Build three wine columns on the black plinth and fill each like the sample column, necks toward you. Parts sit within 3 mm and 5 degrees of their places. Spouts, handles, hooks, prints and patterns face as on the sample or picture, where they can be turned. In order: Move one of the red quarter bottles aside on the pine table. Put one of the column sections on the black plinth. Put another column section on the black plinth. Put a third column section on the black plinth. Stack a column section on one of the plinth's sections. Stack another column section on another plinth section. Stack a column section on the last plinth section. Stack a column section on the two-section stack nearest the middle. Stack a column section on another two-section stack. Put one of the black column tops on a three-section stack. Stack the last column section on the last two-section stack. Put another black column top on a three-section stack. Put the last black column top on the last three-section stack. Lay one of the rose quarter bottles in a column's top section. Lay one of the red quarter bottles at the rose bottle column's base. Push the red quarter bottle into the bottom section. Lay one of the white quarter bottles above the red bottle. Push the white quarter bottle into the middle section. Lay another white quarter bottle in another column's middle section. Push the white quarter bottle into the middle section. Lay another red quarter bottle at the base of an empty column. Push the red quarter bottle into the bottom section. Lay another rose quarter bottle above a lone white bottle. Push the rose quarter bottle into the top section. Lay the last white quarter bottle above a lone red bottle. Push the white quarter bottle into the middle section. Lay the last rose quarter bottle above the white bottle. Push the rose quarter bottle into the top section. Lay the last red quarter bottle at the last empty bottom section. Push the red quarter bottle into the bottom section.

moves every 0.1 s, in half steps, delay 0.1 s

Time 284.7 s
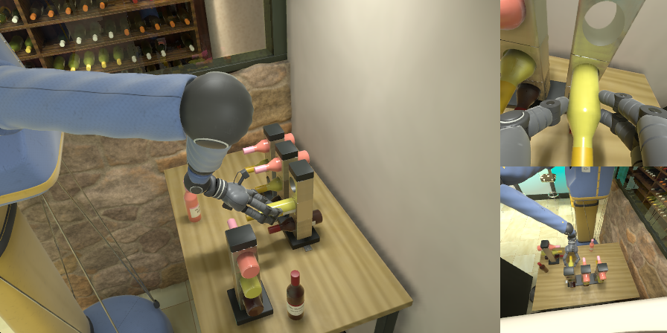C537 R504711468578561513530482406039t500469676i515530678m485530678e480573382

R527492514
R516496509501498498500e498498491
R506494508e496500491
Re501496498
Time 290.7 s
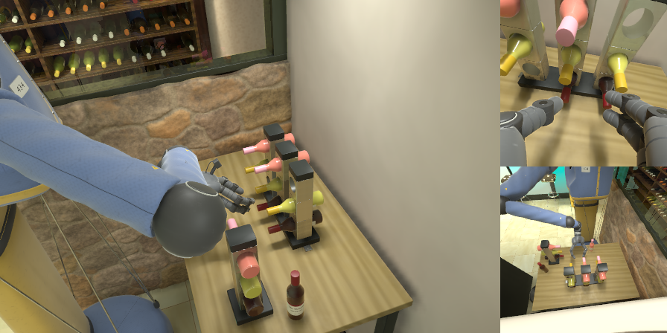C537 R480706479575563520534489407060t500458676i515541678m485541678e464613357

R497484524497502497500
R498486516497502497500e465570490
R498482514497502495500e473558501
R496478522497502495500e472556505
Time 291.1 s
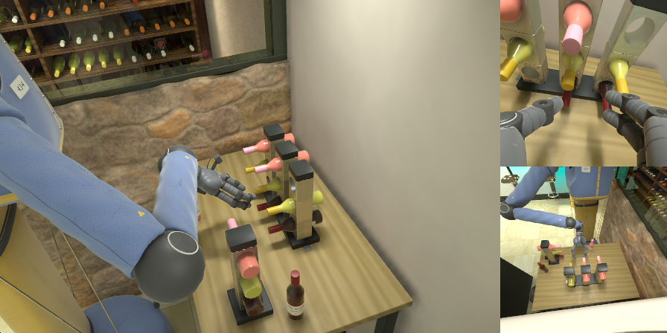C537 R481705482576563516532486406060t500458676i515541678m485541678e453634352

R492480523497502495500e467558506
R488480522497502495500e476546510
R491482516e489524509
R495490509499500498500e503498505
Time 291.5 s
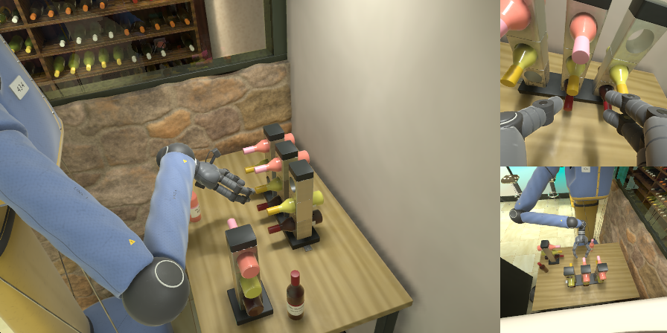C537 R480701485577562514530483406060t500458676i515541678m485541678e444649353

Re514482502
hold
hold
B496500500
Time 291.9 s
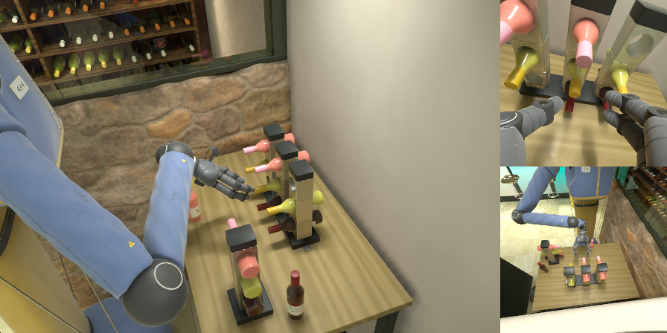C537 R480701486578561514530482406060t500458676i515541678m485541678e445648354

B486500500
B473501500
B460501499
B450501498
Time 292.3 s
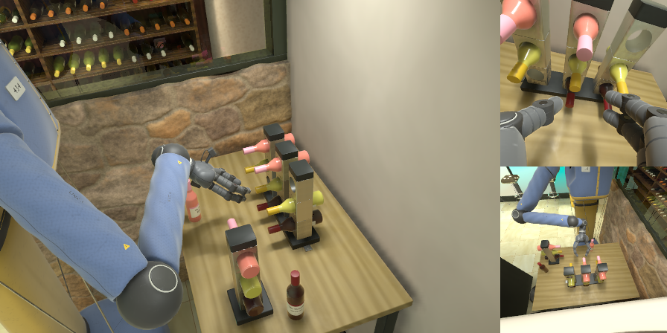C537 R473701483578561513530482406060t500458676i515541678m485541678e434648350

B443501498
B440501499
B440501499
R503500503 B444501498
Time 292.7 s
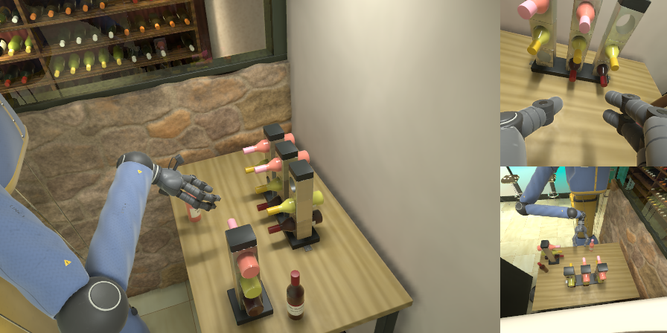C537 R447700475578561513530482406060t500458676i515541678m485541678e409647342

B451501498
B461500499
B473500499
B486500499
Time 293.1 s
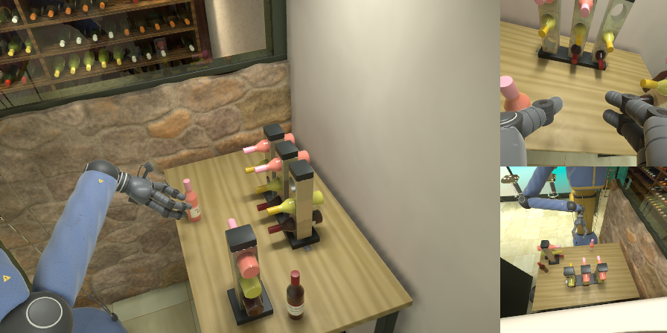C537 R429700469578561513529482406060t500458676i515541678m485541678e393647337

hold
hold
hold
hold
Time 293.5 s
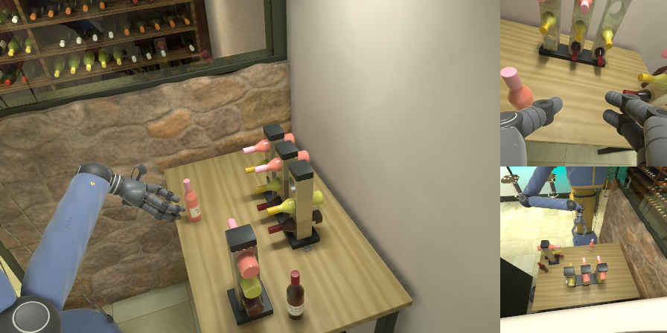C537 R428701468578561513529482406060t500458676i515541678m485541678e391647336

hold
hold
hold
hold
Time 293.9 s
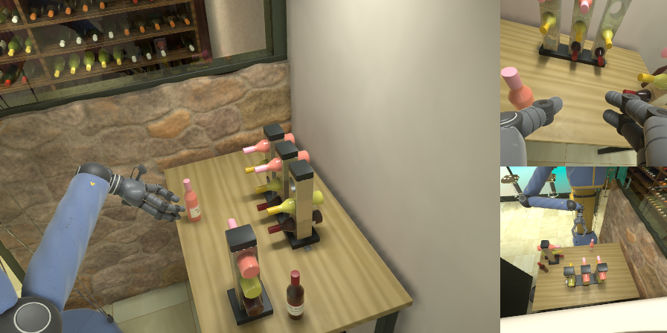C537 R427701468578561513529482406060t500458676i515541678m485541678e391647336

R497478505505498497500t500494500i500506500m500506500
R493460511508498494500
R496458515510496494500
R495470517512496495500e561422527
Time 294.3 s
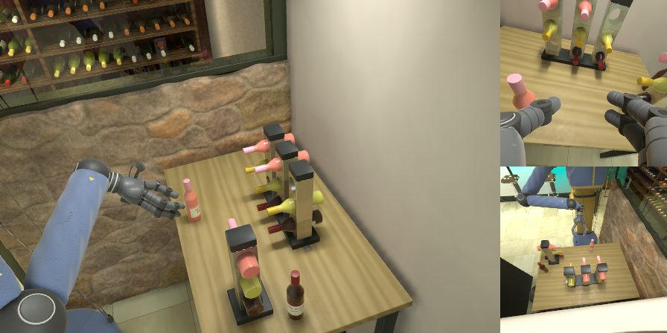C537 R427696469580558516530485406070t500453676i515545678m485545678e398639338

R499470518512496495500e568412539
R499474520510496494500e562418547
R500476523509496496500e557426552
R504476532511496499500e550430563
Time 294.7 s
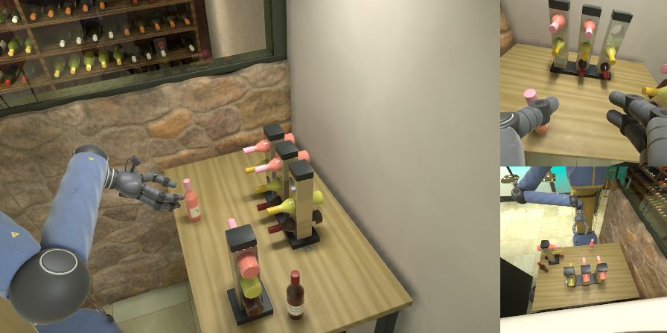C537 R427690474582552525533493406071t500452676i515546678m485546678e413620349

R505476536512496501500e550422575
R508478541510498503500e553416582
R513484551506500508500e547416581
R513490559505500512500e537406578
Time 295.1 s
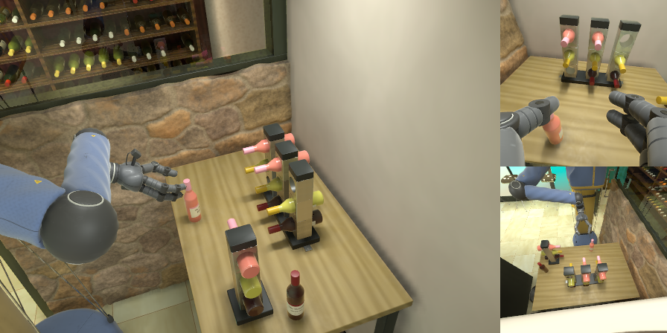C537 R429686482580550532536501407071t500452676i515546678m485546678e424603367

R508502564500500516500e525452569
R503514561494502521500e510502565
R495526557490504522500e514490588
R492538547484506523500e518458610
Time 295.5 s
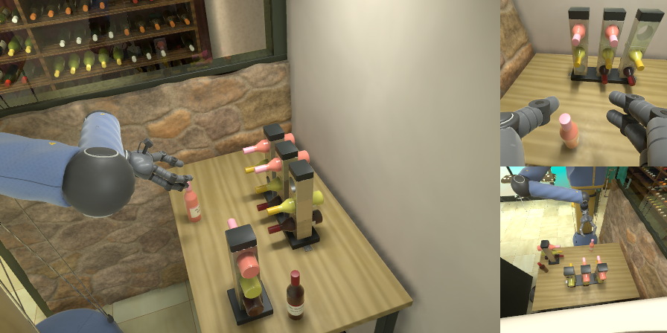C537 R431689495573561531535506407071t500452676i515546678m485546678e428598384

R490542539484506521500e513446599
R491538525488506515500e509454569
R493524511491504510500e505470535
R493508502e504486507
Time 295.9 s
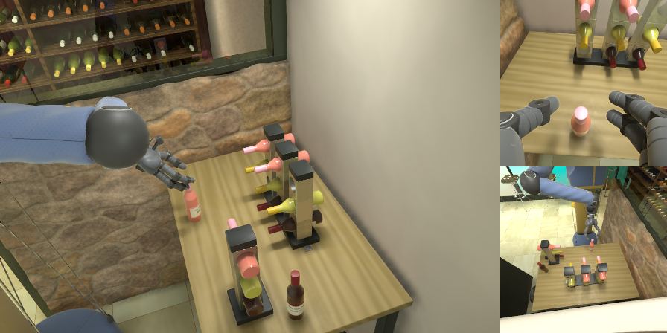C537 R430698502566572522531501405072t500452676i515546678m485546678e430589402

R494500498499500502500e503496490
hold
hold
R497518505t500505500i500495500m500495500
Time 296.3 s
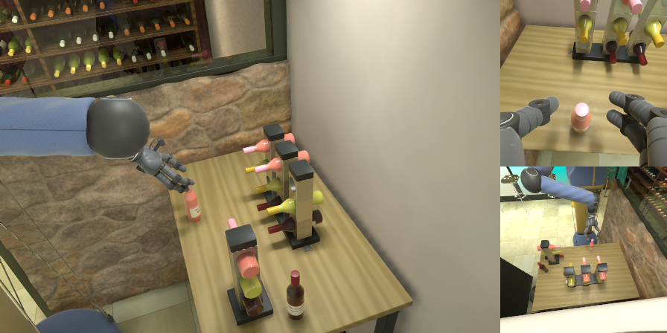C537 R429699502565573522531501405072t500452676i515546678m485546678e431588402

R494542507
R495560505t500505500i500495500m500495500
R495568503500498500500t500505500i500495500m500495500
R496570499t500505500i500495500m500495500
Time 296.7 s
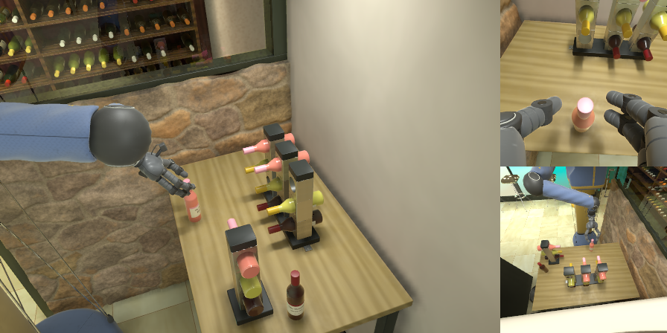C537 R429709503565573521531500405062t500457677i515542678m485541678e429597402

R494564498t500505500i500495500m500495500
R494550500t500505500i500495500m500495500
R496538501t500505500i500495500m500495500
R496522501t500505500i500495500m500495500
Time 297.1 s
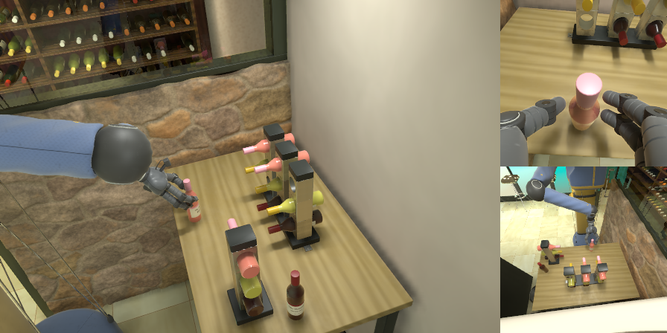C537 R429723502565573521531500405049t500464677i515536678m485535678e428604401

R496512501t500505500i500495500m500495500
Rt500505500i500495500m500501500
Rt500504499i500498499m500498499
Rt500511497i500492498m500491498
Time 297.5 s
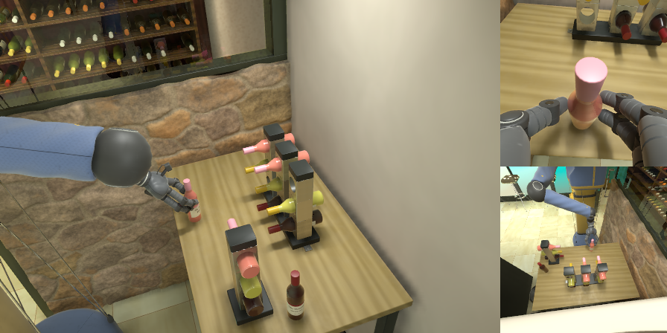C537 R429725502565573522532500405043t500467677i515532678m485533678e428604401

Rt500518494i500486496m500485496
Rt500520493i500484496m500484496
Rt500520493i500484496m500483496
hold
R498488501502502501500
R498476499504506501500m500484496
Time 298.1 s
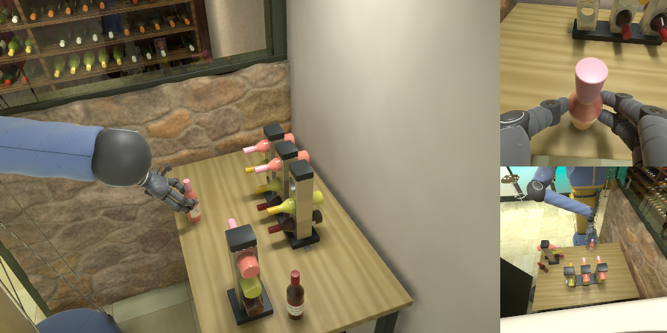C537 R429725502565573522532500405040t500469676i515531678m485532678e428604400

R502472499510512501500
R505476495516520502500
R508476492520526503500
R514476487520528503500
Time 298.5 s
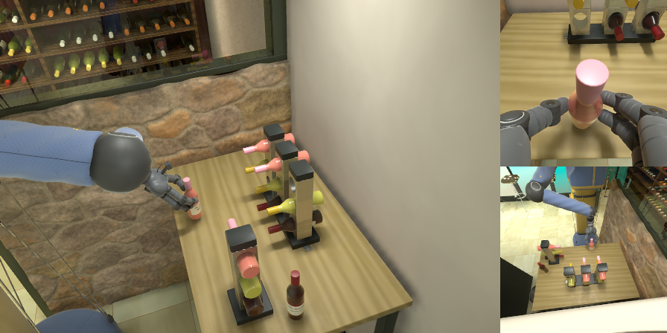C537 R431721501566573521520510403040t500469676i515531678m485532678e427607396

R519476484520528501500
R521476485522530502500
R521478483522530502500
R524478481523528500500
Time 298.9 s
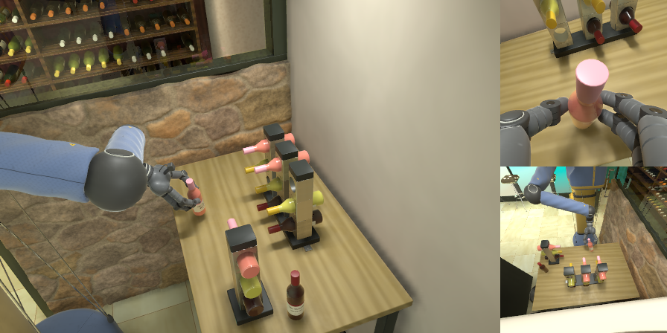C537 R436717497568571518498527404040t500469676i515531678m485532678e425612388

R524478481523528500500
R524478479525528500500
R524476479525528500500
R522478479523528500500
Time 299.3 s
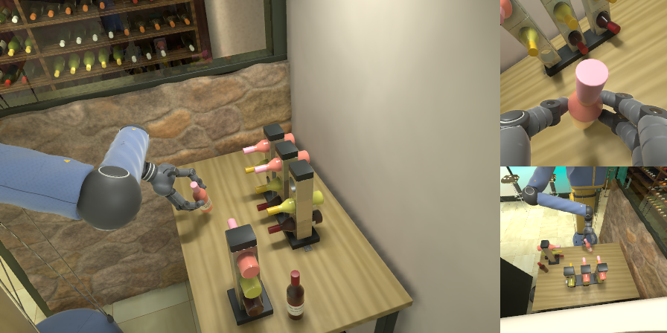C537 R442713493571569516477543413040t500469676i515531678m485532678e423616380

R522478481523526500500
R524476479525526498500
R523476477525528498500e491504463
R523476477525528498500e490508466
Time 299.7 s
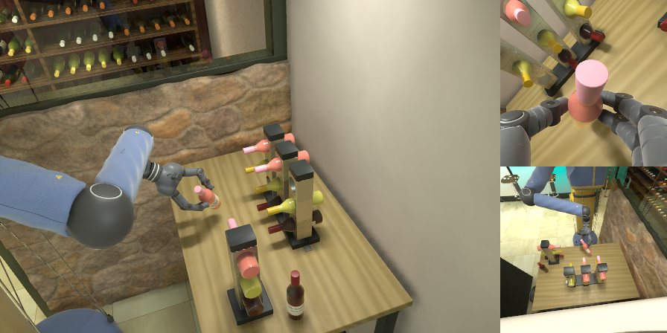C537 R449709487573567514461558429040t500469676i515531678m485532678e420620372

R520476478525526498500
R519476476523526498500
R521474477525526498500
R518478478525526498500
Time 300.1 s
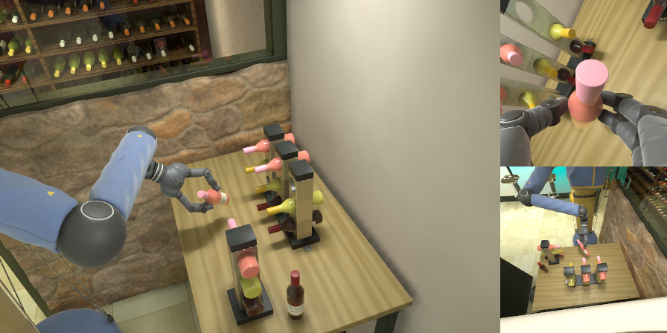C537 R454705482576564510448569450040t500469676i515531678m485532678e417624365

R518474478526526496500
R518476478526526496500
R520474478525526498500
R518476478525526498500
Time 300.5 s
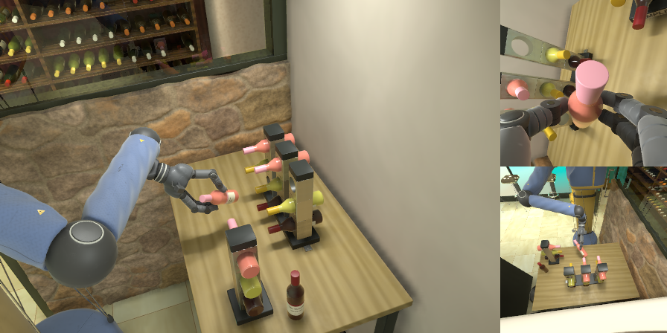C537 R460701476578562507441577476040t500469676i515531678m485532678e413630359

R518474480526526496500
R517476482526526496500
R519476484526526496500
R521476485528526495500
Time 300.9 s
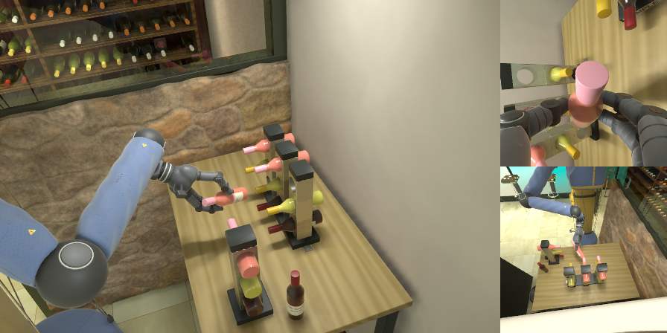C537 R466698471580561504439579503040t500469676i515531678m485532678e408637355

R521476485528526495500
R523476485526524495500
R523478490526524495500
R525476492526524495500
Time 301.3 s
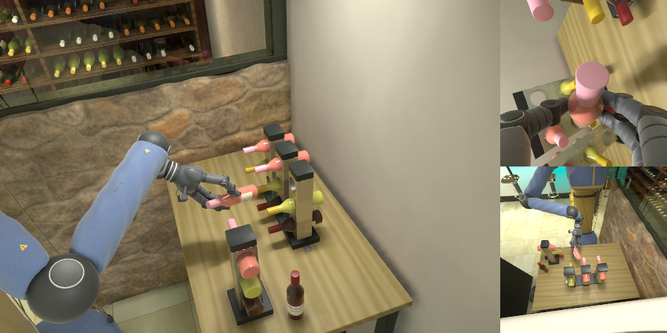C537 R472694467582558500445577531040t500469676i515531678m485532678e405639351

R524480494526524496500
R526478495526524495500
R526480496528524495500
R529478499529524493500
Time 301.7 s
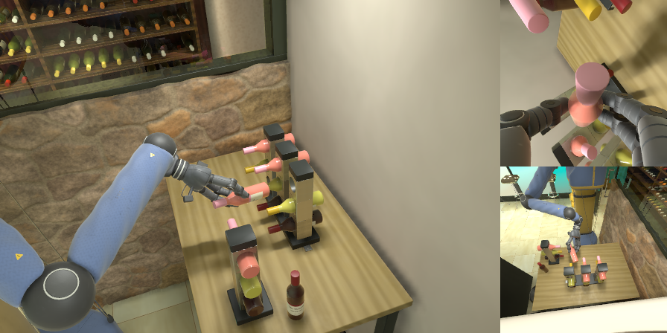C537 R479692464582557496455570556040t500469676i515531678m485532678e402642350

R527484501529524493500
R527484501527522493500
R524488504524520494500
R521486506522518494500
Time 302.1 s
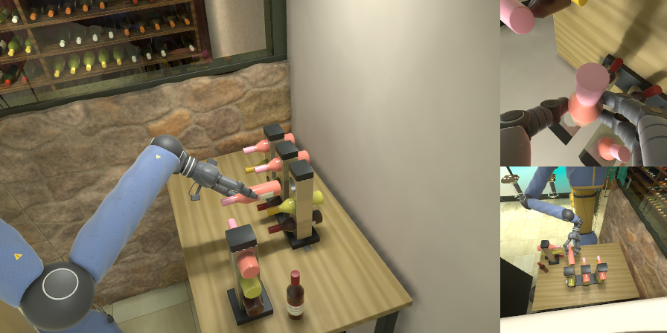C537 R487690464583555493469557576040t500469676i515531678m485532678e403641350

R519492507516512494500
R516492508509506496500
R509492506
hold
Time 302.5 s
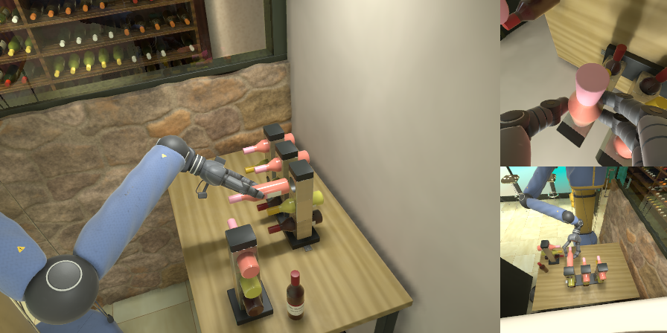C537 R492689465584554491477550584040t500469676i515531678m485532678e405638351

hold
R496492501501500498500
hold
R495494503
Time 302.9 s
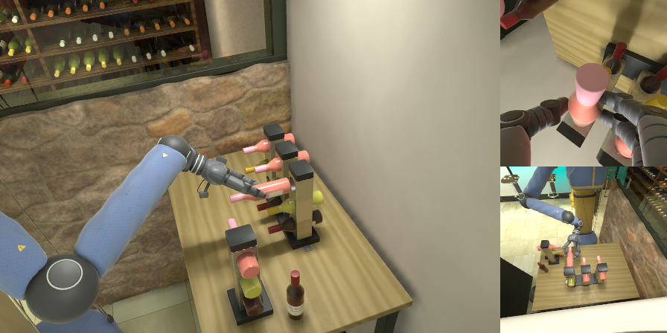C537 R492689465584553491477549584040t500469676i515531678m485532678e406637351

hold
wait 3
R494494500
hold
hold
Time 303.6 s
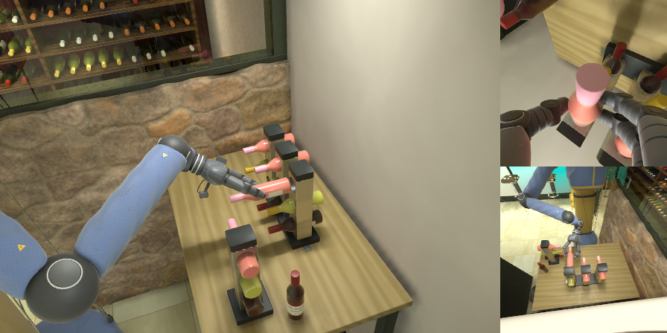C537 R491689465584553491477550584040t500469676i515531678m485532678e406638351

hold
R501494502500498500500
R506494502
R506492500500498500500
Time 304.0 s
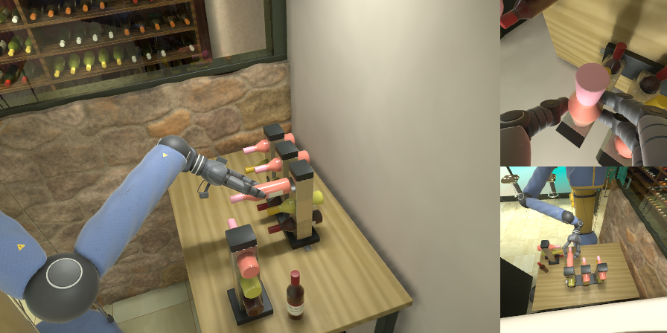C537 R493689465584554492476550584040t500469676i515531678m485532678e406636351

R506492500499496502500
R508492502
R507494504
R507494506
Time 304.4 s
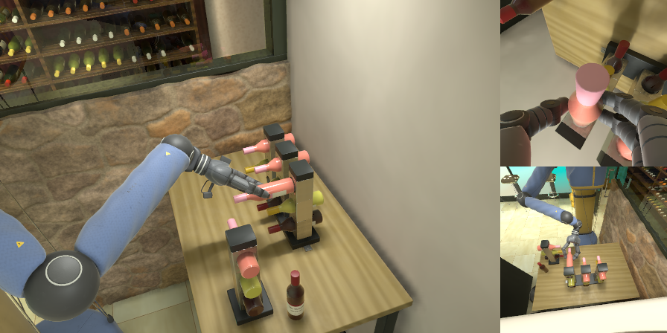C537 R495689465583555493474549583040t500469676i515531678m485532678e407634351

R507494506t500519494m500482495
R505492505
R501492502
hold
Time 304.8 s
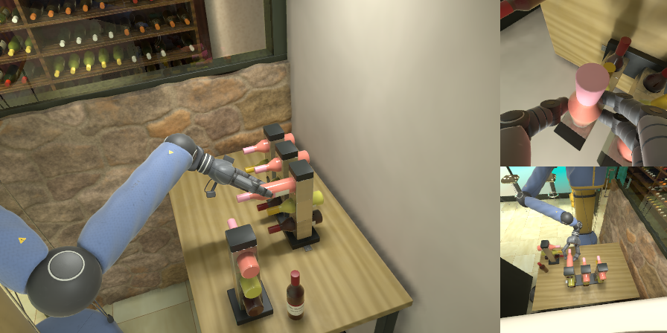C537 R497689465583555493474549583040t500469676i515531678m485532678e408633351

hold
R495494503
hold
R497494503
R505492505
R514492508
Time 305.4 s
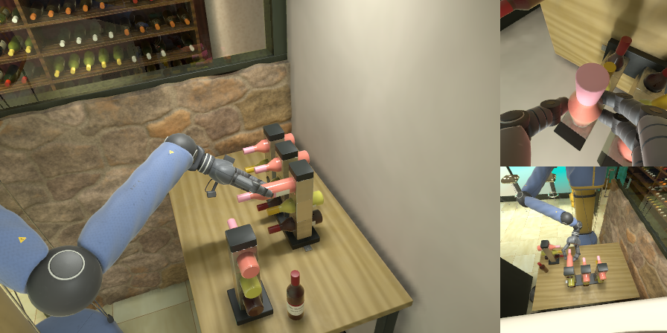C537 R498689466583555493474550583040t500469676i515531678m485532678e409633352

R526494511
R536494514
R538492514501498498500
R534494513
